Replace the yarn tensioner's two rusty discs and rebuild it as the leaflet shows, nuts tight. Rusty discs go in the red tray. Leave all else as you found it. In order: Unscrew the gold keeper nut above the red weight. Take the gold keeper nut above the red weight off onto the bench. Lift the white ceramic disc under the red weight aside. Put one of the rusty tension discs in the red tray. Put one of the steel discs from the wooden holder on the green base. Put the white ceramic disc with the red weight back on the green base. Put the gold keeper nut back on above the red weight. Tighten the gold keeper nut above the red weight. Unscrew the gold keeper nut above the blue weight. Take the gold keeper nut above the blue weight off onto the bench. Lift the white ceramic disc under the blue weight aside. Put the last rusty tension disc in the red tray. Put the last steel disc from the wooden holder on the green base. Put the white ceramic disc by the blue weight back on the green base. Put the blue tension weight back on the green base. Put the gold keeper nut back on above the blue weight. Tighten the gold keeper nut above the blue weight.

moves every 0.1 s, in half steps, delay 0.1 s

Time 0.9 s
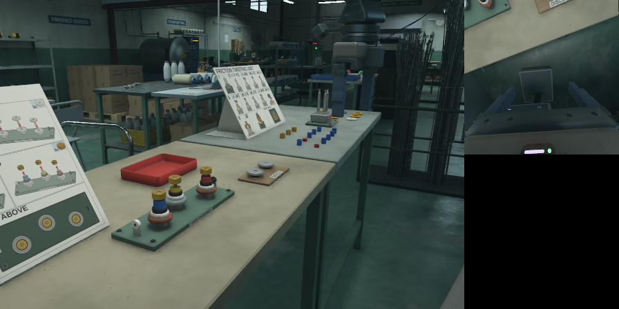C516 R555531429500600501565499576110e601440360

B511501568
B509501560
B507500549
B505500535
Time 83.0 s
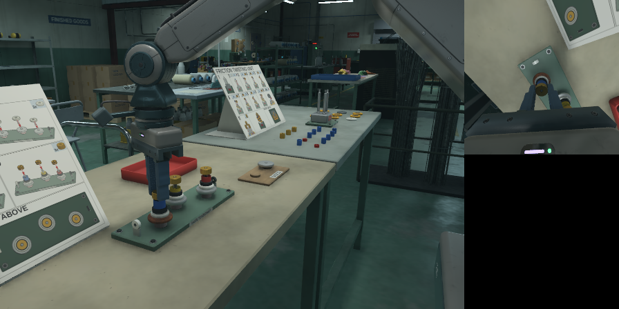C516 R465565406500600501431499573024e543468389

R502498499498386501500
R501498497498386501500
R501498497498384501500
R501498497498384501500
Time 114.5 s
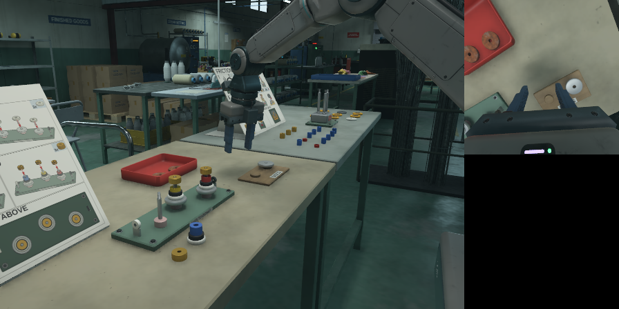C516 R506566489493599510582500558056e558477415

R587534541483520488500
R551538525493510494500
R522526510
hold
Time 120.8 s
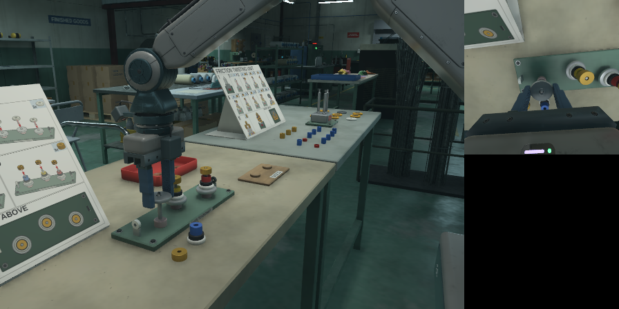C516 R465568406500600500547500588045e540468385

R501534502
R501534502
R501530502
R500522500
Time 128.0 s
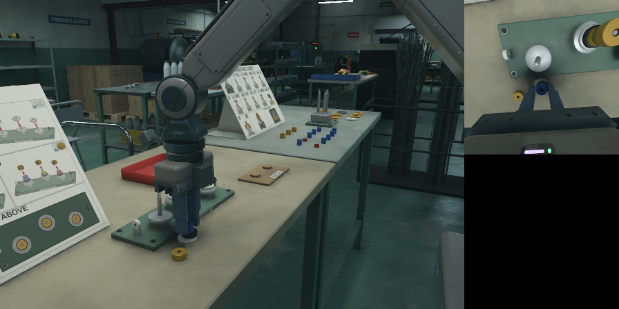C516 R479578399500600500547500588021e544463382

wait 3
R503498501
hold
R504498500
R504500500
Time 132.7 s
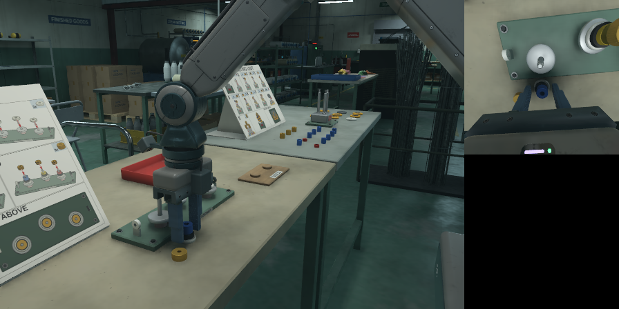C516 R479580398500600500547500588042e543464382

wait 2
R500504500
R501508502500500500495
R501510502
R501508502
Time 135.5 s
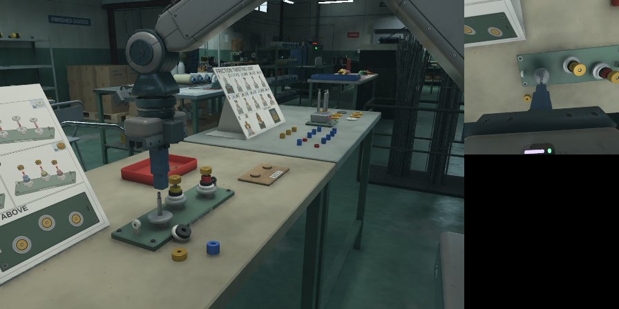C516 R466561405501600500547500588000e542465383

hold
R516506491506500513500
R531512481513500523538
R545514473517500532500
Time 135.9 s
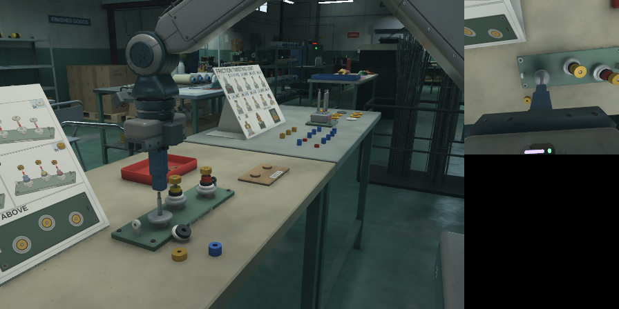C516 R467562405497600501547500588000e544463382

R546520470518500536500
R543532474520500535500
R533544481519500533500
R518548487514500526500
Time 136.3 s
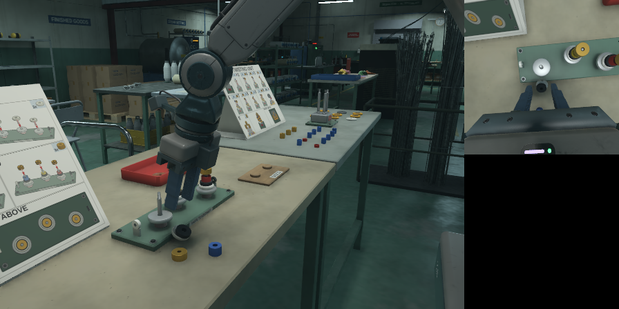C516 R475566400476596513547500588038e555453373

R508542494509500520500
R502526499505500511500
hold
hold
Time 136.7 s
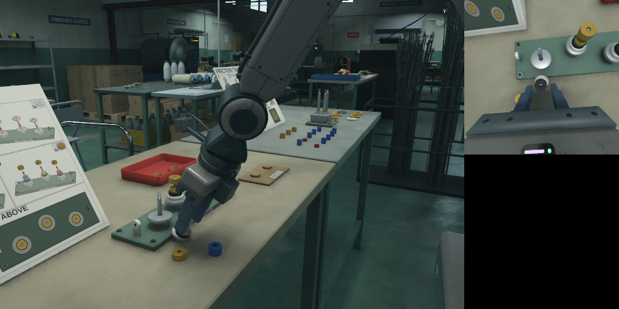C516 R479575397459589521547500588038e552453365

hold
R495506498
R489514501
R488518503
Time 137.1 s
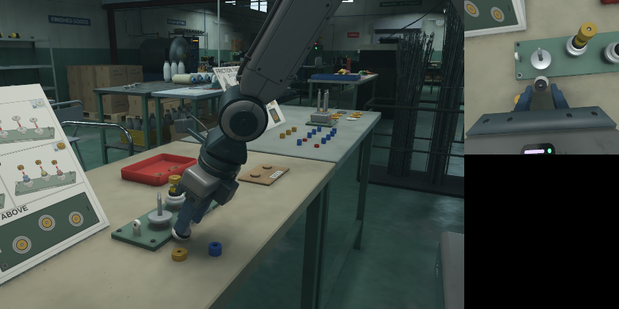C516 R478576397459589522547500588038e551454364

R492516506500500500493
R495510504
hold
hold
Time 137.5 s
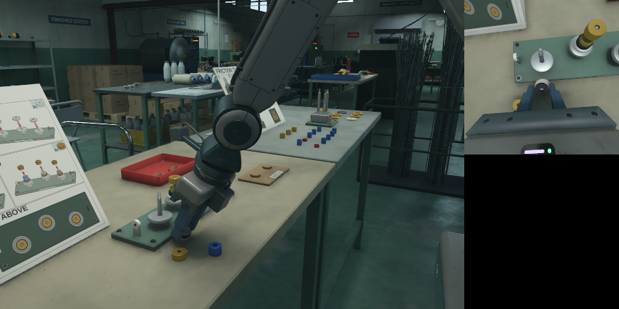C516 R476579398459589522547500588031e548456365

R500500500500500500492
hold
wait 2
R502498499
R502496499
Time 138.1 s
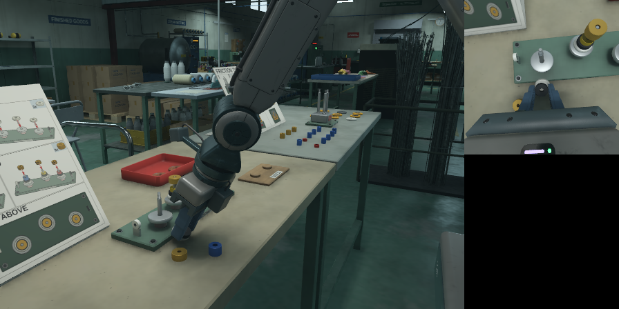C516 R476579398459589522547500588026e547456365

R499496503
R496496506
R496500506
R497502503
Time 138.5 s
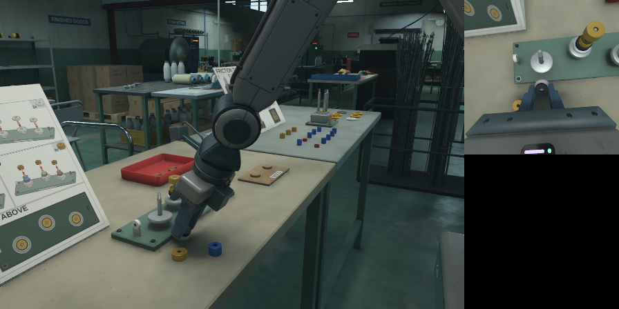C516 R476578399459589522547500588026e548456365

hold
hold
hold
R500500500500500500516
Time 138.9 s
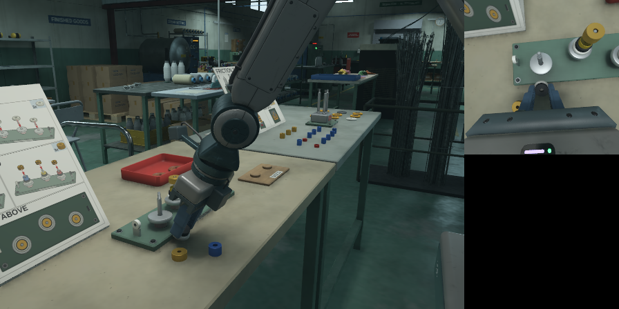C516 R476579399459589522547500588026e548456366

hold
hold
hold
R500504500
R498508501
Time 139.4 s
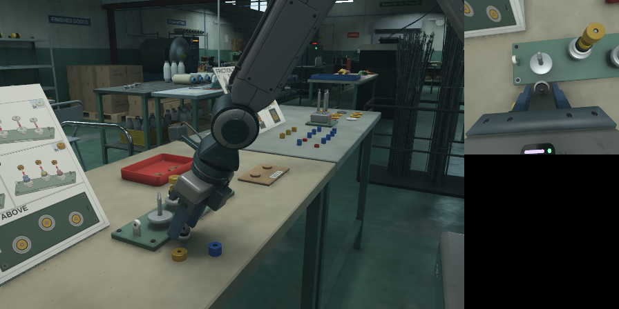C516 R476579399459589522547500588042e548456366

R496512502500500500496
R496510502
R498506501
hold
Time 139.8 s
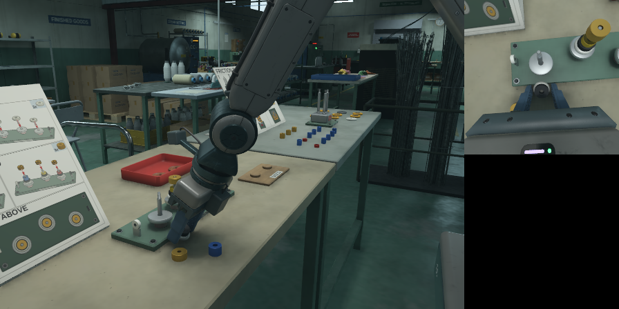C516 R475581399459589522547500588038e546457366

hold
hold
R500502500500500500496
hold
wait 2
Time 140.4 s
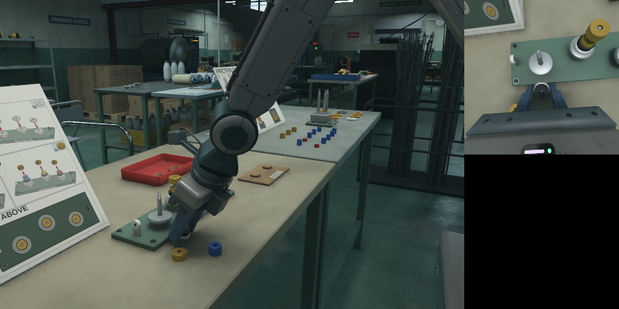C516 R475581399459589522547500588034e546457366

R498502501500500500493
hold
hold
hold
R500488500497500493493
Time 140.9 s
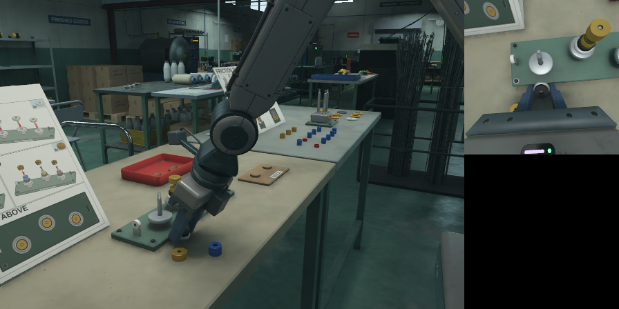C516 R475581399459589522547500588033e546457366

R502474499491500484504
R506462499487500475500
R507458497483500468500
R507456492480500465500
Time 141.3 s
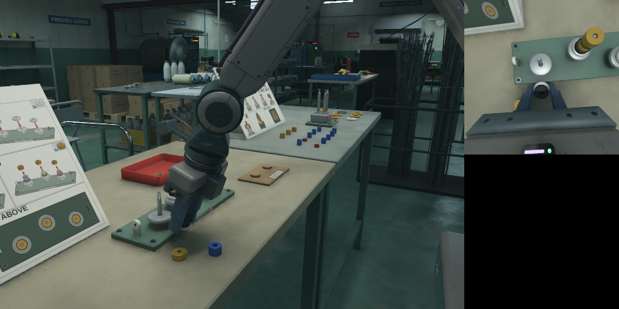C516 R476575399471594516547499588033e550456373

R508456494480500465500
R504454498481500467500
R496454502485498472500
R479460512491498484500
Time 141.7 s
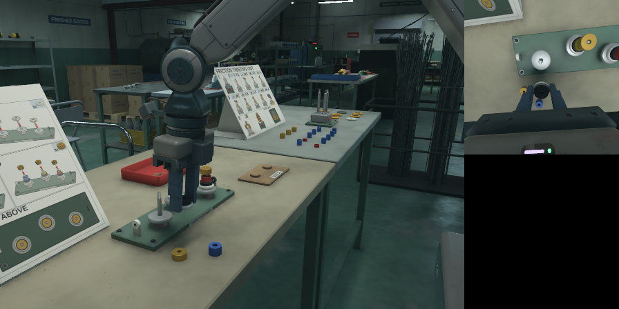C516 R477566399495600502547500588033e551457380

R463468521498500495500
R454482530
R454494530
R466506522
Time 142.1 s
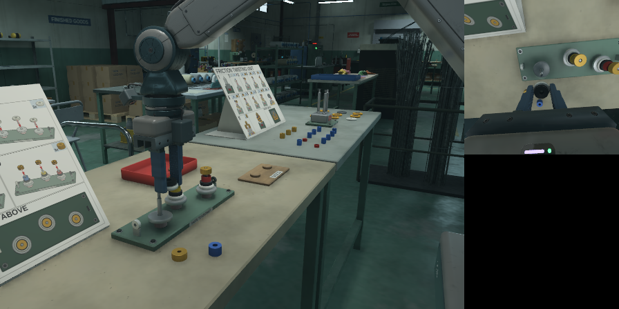C516 R470560403500600500547500588033e547462383

R481512511
R491510504
hold
hold
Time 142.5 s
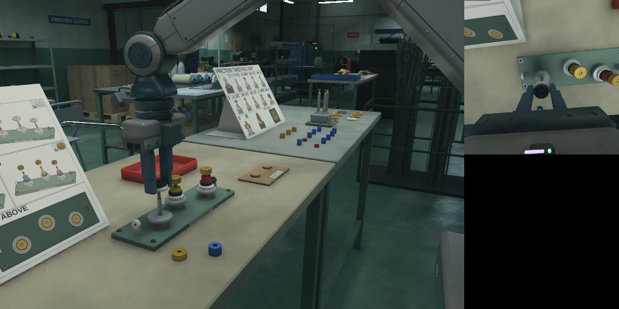C516 R466562406500600500547500588033e542466385

hold
R500502500
R500504500
R500508500
R500510500
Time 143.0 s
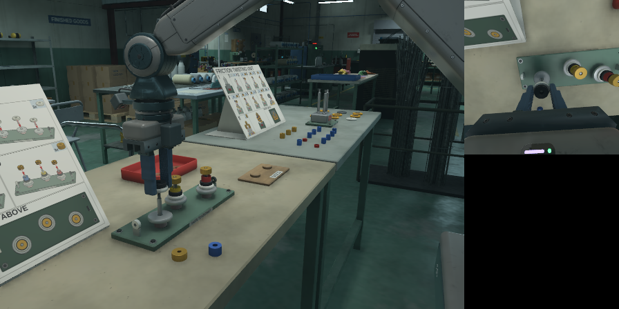C516 R466562406500600500547500588033e542466385

R500512500
R500512500
R500512500
R500512500
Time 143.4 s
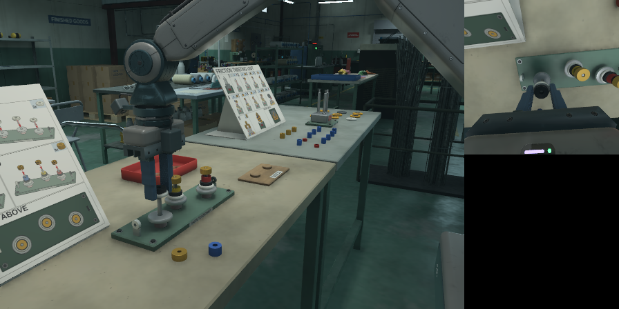C516 R466565406500600500547500588033e542467385

R500510500
R501506502
hold
hold
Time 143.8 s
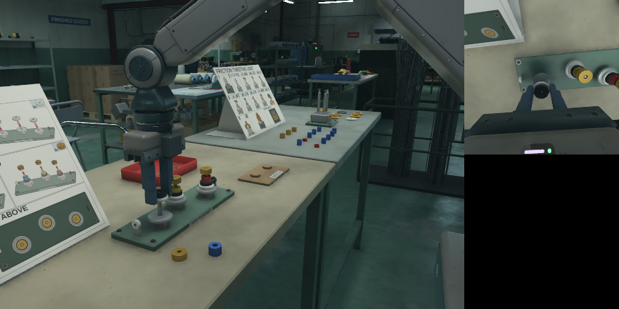C516 R466567406500600500547500588033e541467386

hold
R500506500
R500512500
R500518500
R500520500
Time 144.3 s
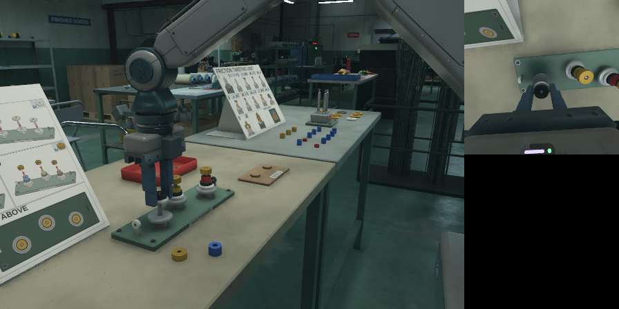C516 R466568406500600500547500588033e540468386

R500522500
R502522499
R502518499
R500512500
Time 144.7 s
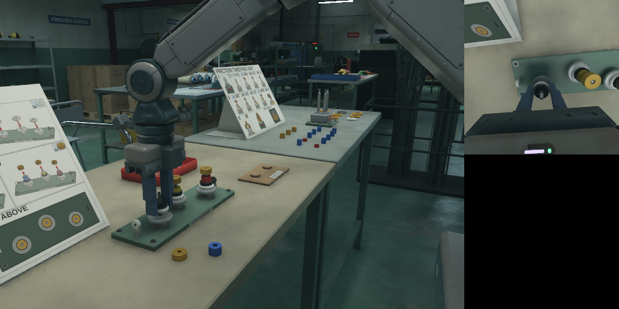C516 R466573406500600500547500588033e539469386

R500506500
hold
hold
R500500500500500500511
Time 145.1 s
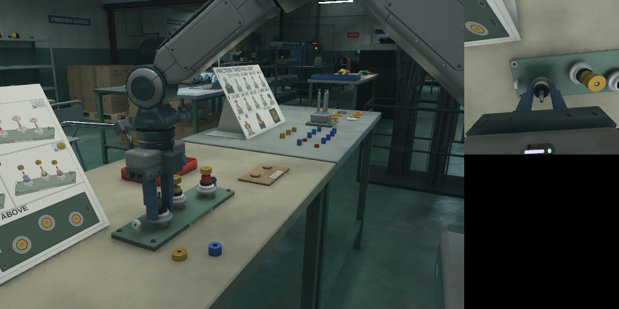C516 R466574406500600500547500588033e538470387

hold
hold
hold
R500492500
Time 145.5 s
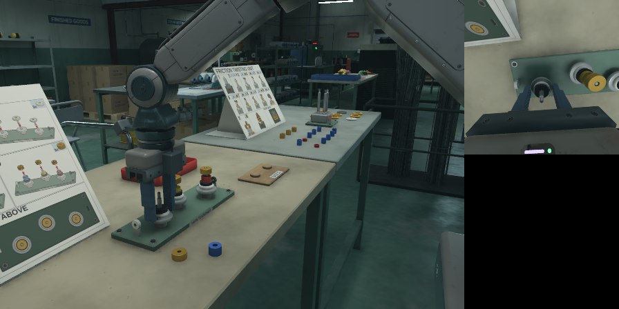C516 R466574406500600500547500588044e538470387

R500476500
R500454500
R500438500
R514440492500500500488
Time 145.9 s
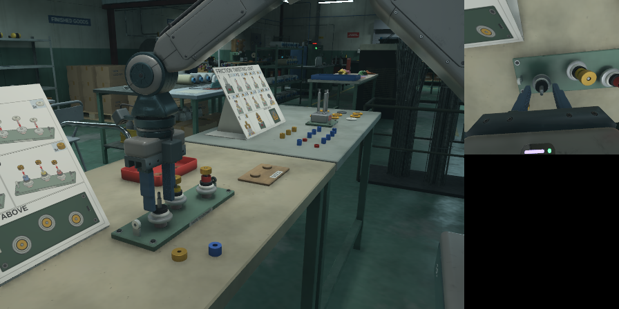C516 R466568406500600500547500588044e540468386

R537456474
R566476452
R593492433
R598520431e563452469
